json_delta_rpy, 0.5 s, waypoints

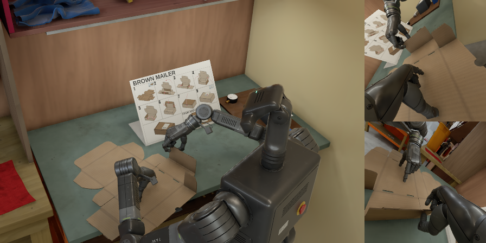R 534 -174 904, 9 23 -97, 44 87 24, 13, tips 17 26 106, 18 63 108, 6 44 74, -10 40 66, -22 39 60. L 479 31 863, 1 1 -100, -23 97 1, 69, tips 17 10 122, 15 -105 124, 6 -44 75, -10 -40 66, -21 -39 60. Base. Camera -401 859 2097, 52 -61 -59, -75 -67 3

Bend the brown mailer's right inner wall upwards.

{"right": {"position": {"x": -3.1, "y": -5.5, "z": -4.0}, "rotation": {"roll": -1.9, "pitch": 0.1, "yaw": 3.2}, "grip": 0.11, "thumb": {"thumb_x": 0.2, "thumb_y": -3.2, "thumb_z": 0.1}, "index": {"index_x": 1.4, "index_y": -9.1, "index_z": 0.3}, "middle": {"middle_x": 0.4, "middle_y": 0.3, "middle_z": 0.4}, "ring": {"ring_x": -0.1, "ring_y": -0.1, "ring_z": 0.6}, "little": {"little_x": 0.4, "little_y": 0.2, "little_z": 0.1}}, "left": {"position": {"x": -2.1, "y": 4.3, "z": -14.0}, "rotation": {"roll": 2.4, "pitch": 0.9, "yaw": 0.4}, "grip": 0.57, "thumb": {"thumb_x": 0.3, "thumb_y": -1.9, "thumb_z": 0.3}, "index": {"index_x": 2.0, "index_y": 13.9, "index_z": 3.7}, "middle": {"middle_x": 0.3, "middle_y": 0.1, "middle_z": 0.0}, "ring": {"ring_x": -0.1, "ring_y": -0.1, "ring_z": -0.6}, "little": {"little_x": 0.3, "little_y": 0.6, "little_z": 0.1}}, "base": {"forward": -0.1, "left": -0.1, "turn_left": 0.0}}
